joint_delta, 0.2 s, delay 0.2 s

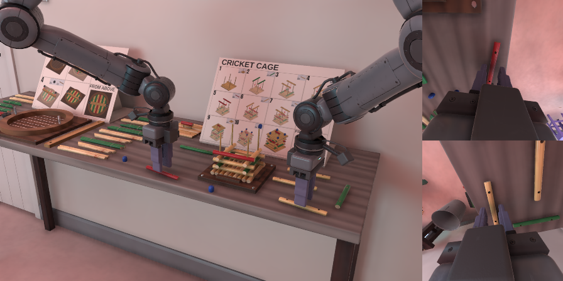R joints -16 38 -37 99 -33 -57 -6, 193 -232 31, 0 0 -100, 99 -12 0, 28. L joints -15 31 -42 99 -26 -64 -26, 181 164 32, -1 0 -100, -99 16 1, 28. Torso joints 650. Base. Camera -629 -400 501, 83 42 -38, 46 -89 1

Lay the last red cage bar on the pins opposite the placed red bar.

L508500485484519513495500 B500500500
